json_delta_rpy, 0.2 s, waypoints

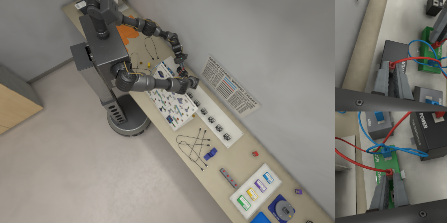R 554 -146 842, -15 58 -80, 97 25 0, 10. L 626 -22 877, 15 -57 -81, -97 -25 0, 10. Base. Camera 32 -768 2284, 19 27 -94, 91 -41 6

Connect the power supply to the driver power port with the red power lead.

{"right": {"position": {"x": 0.2, "y": 0.0, "z": -8.2}, "rotation": {"roll": -0.4, "pitch": 0.1, "yaw": 0.0}, "grip": 0.00}, "left": {"position": {"x": -0.5, "y": -0.8, "z": -8.5}, "rotation": {"roll": 0.3, "pitch": 0.4, "yaw": 0.0}, "grip": 0.00}}
